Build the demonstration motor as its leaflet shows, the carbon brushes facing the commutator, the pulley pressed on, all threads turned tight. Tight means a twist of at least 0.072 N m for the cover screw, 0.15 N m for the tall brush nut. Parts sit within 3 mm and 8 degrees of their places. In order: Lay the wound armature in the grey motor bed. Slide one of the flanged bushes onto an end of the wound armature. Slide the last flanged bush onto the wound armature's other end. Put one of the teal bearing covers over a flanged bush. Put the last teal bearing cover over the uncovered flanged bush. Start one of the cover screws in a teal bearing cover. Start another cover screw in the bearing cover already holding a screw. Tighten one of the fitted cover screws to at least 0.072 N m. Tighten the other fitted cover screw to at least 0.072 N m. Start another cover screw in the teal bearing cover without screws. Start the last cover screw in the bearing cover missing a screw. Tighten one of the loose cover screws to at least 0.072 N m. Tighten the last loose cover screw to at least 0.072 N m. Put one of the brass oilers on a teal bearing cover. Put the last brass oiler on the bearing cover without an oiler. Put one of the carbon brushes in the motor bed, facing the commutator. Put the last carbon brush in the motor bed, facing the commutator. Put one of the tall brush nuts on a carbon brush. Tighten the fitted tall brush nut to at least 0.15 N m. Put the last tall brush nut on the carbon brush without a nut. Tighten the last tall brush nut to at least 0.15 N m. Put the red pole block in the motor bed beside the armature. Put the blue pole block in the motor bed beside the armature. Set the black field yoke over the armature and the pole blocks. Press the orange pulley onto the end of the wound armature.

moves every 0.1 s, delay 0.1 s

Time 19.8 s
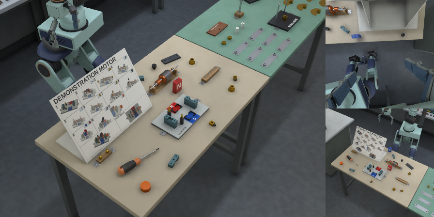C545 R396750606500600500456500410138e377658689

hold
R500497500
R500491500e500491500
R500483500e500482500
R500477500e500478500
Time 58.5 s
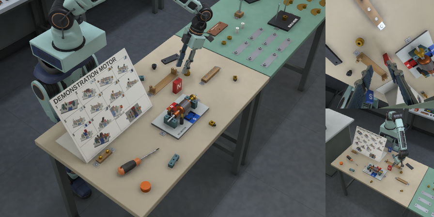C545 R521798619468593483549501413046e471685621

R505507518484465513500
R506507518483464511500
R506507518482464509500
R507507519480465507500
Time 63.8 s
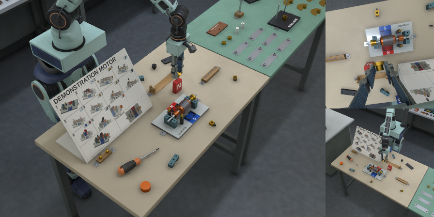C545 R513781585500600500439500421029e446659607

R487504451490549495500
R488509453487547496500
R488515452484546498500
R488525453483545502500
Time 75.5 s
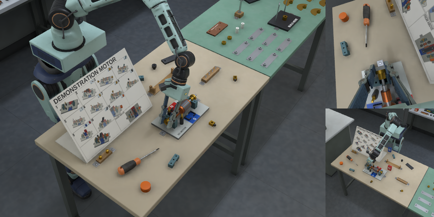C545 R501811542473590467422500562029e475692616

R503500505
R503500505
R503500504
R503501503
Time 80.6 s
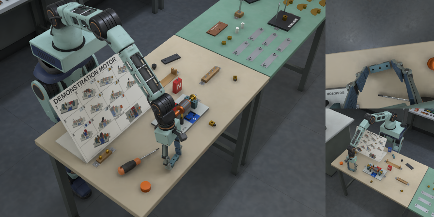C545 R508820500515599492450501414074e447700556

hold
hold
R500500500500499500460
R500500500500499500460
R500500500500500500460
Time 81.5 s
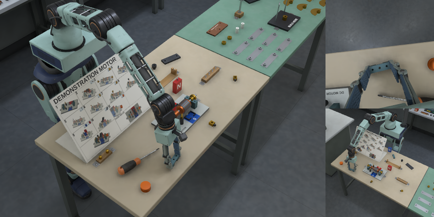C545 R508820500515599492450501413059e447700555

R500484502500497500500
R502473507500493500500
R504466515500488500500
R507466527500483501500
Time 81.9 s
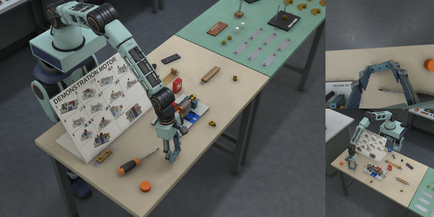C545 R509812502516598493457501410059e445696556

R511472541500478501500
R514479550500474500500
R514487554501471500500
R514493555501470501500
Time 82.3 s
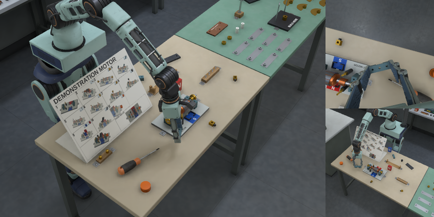C545 R515800524517598499498500400059e442681564

R515496555501469501500
R515496556501469500500
R515497556501469500500
R515497555501471500500
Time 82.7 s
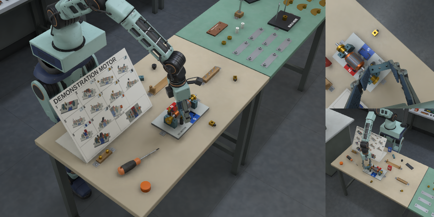C545 R520798545516599507539500408059e443678567

R515497555501473500500
R514498553500477500500
R512499547500482500500
R509505537501486500500
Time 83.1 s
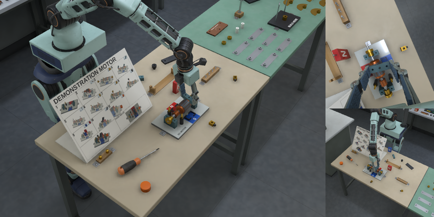C545 R526797569512599512571500429059e447677572

R506512523501491500500
R503514511501495500500
R501508504
hold
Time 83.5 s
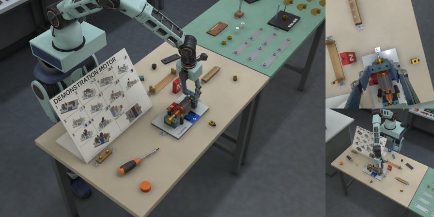C545 R529802578509599514579501438059e452680574

R500500500
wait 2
R500501499
R501503499
R501505499
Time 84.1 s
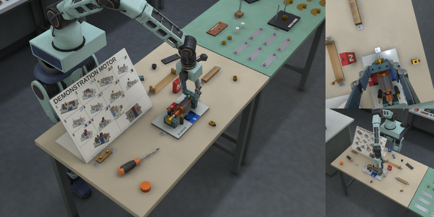C545 R529802578510598514579501438059e452681574

R500505500
R500505500
R500506500
R500506500
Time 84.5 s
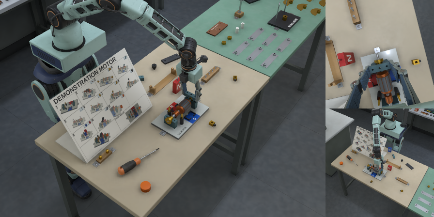C545 R529804578510598514579501438059e453682574

R500505500
R500504500
R501503501
R501502501
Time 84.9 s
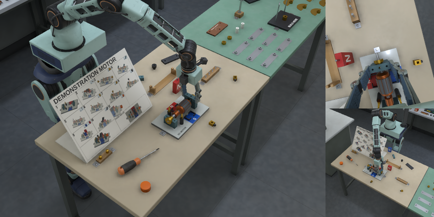C545 R529807578510598514579501438059e454684573

R500503500
R500503500
hold
R500503500500500500500
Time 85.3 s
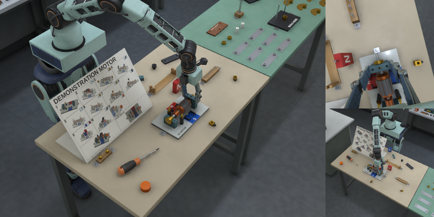C545 R529807578510598514579501438059e454684574

hold
hold
R500500500
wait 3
R500500500500500500515
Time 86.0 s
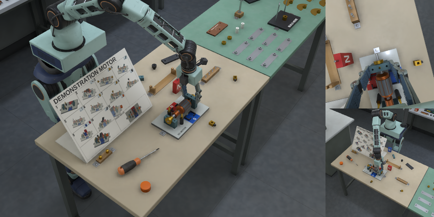C545 R529807578510598514579501438059e454684574

hold
hold
hold
R500497500
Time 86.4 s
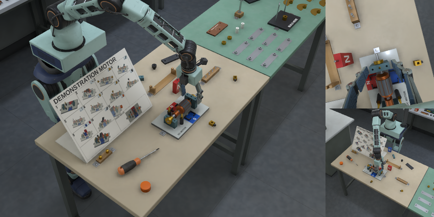C545 R529807578510598514579501438075e454684574

R500488500500501500500
R495479504500505500500
R484476512499515501500
R472482521498527502500
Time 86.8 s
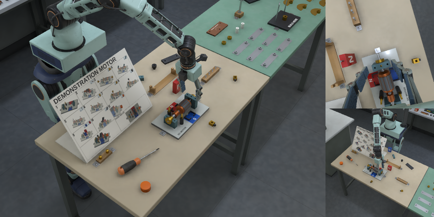C545 R528801579511598513574501433075e452680575

R462494530498537503500
R457504533499543503500
R457506532499547504500
R458506531499550505500
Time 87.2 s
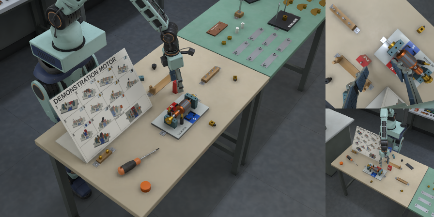C545 R510800592512599504525501403075e447664591

R461506530500550505500
R462506530501549504500
R461506530502549504500
R459507532502549504500
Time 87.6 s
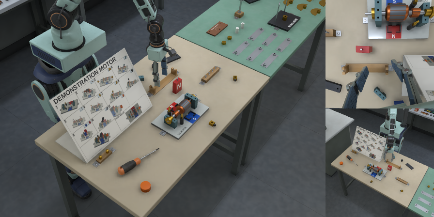C545 R493802605506600497451500413075e445657613

R459507532502548503500
R458508532503545502500
R461508530503538502500
R466511526502530502500
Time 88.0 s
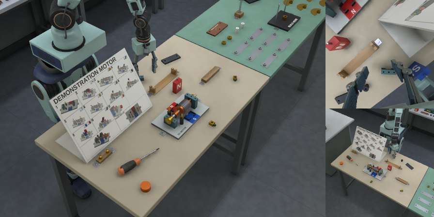C545 R475805619501600498406500465075e442654627

R478516517501519501500
R489516509501511501500
R496510503
R499504501501501500500
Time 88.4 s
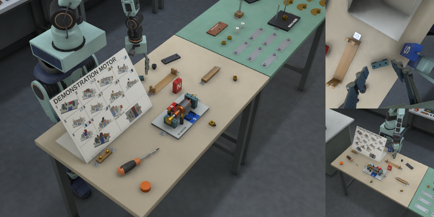C545 R466811626499600499400499492075e444656631

hold
hold
R500510501500497500500
R501520502500496500500
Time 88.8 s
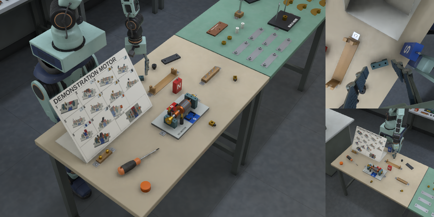C545 R466812626500600500400500491075e445657630

R501521501
R500515500
R499507500
R500502500
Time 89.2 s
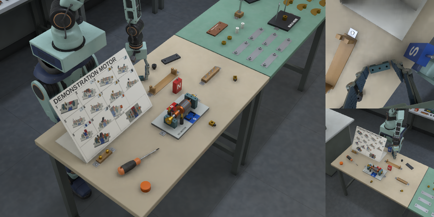C545 R466820626499600500401499488075e453663628

hold
hold
R500500500500499500460
R500500500500499500460
R500500500500500500460
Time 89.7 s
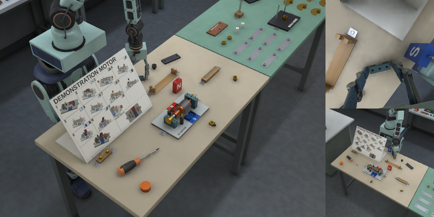C545 R466820626500600500401500487063e454663628

R500500500500501500460
R500500500500500500490
R500500500500500500490
R502494500500501500490
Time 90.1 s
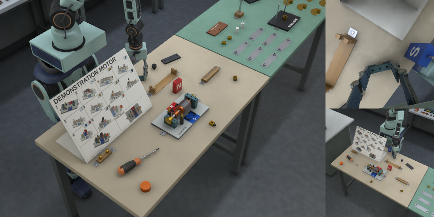C545 R466820626500600500401500488059e454663628

R504483500
R506469499500502500500
R506457498500504500500
R506448496500506501500
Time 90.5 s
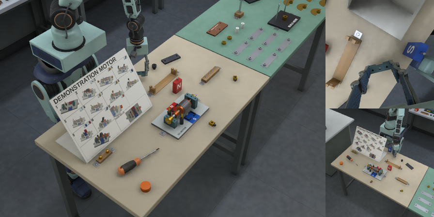C545 R468810626500600500400500491059e447658630

R505443493500507501500
R505441488500508501500
R506442482500509501500
R510445476499510501500
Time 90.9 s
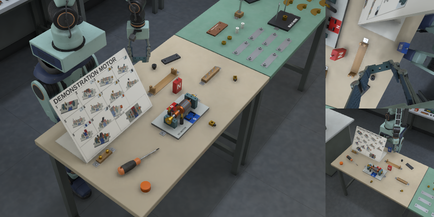C545 R471785622500600501400500502059e423645631

R512450469499510501500
R517456462499511500500
R521463454500511500500
R524473449500511501500
